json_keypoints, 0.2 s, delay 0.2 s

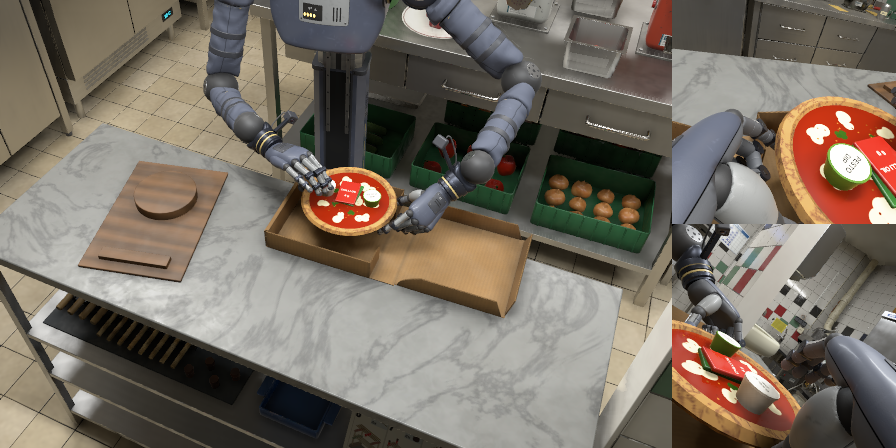R 507 70 114, 39 59 -71, 39 59 71, 84, tips 15 -3 125, 21 96 126, 4 96 126, -12 97 122, -28 98 106. L 520 240 78, -12 -76 -64, -99 16 0, 53, tips 14 0 125, 15 -93 125, 6 -44 74, -10 -40 65, -21 -39 59. Base. Camera 1566 334 1149, -68 -14 -72, -21 98 1
{"right": {"points": [459.5, -0.5, 198.8, 486.3, 39.5, 77.1, 526.8, 101.0, 150.9], "thumb": [14.8, -3.2, 124.6], "index": [21.1, 96.0, 125.5], "middle": [3.8, 96.2, 125.7], "ring": [-12.3, 96.7, 121.7], "little": [-27.7, 97.6, 105.8]}, "left": {"points": [534.7, 331.4, 155.2, 484.3, 246.2, 78.2, 556.6, 234.8, 78.2], "thumb": [13.6, -0.1, 124.7], "index": [14.7, -93.1, 125.3], "middle": [6.1, -43.5, 73.6], "ring": [-9.6, -40.2, 65.0], "little": [-21.3, -39.1, 58.6]}, "base": [0.0, 0.0, 0.000]}

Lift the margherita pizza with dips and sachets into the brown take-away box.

{"right": {"points": [461.4, -0.3, 170.8, 488.1, 39.6, 49.9, 528.3, 99.3, 120.5], "thumb": [15.7, 0.2, 125.2], "index": [21.1, 96.2, 125.5], "middle": [3.9, 96.3, 125.7], "ring": [-12.3, 96.4, 121.5], "little": [-27.6, 97.8, 106.2]}, "left": {"points": [537.0, 329.7, 126.6, 486.4, 244.6, 49.5, 559.0, 233.1, 49.5], "thumb": [14.7, 0.3, 124.7], "index": [15.3, -92.9, 125.4], "middle": [6.2, -43.6, 72.8], "ring": [-9.7, -40.2, 64.3], "little": [-21.1, -39.3, 58.5]}}
